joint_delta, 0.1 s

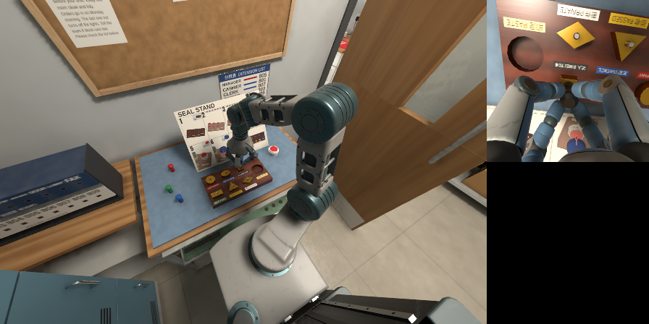R joints 70 -85 8 117 -2 55 -37, 432 -60 98, 0 2 -100, 59 81 2, 20, tips 0 -18 157, 21 0 157, 0 20 157, -18 0 157. Torso joints 528. Base. Head -26 52. Camera 7 130 693, 55 -27 -79, -44 -90 0

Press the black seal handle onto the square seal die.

R500500500500500500500504t500497500i503500500m500503500r497500500 B500500500
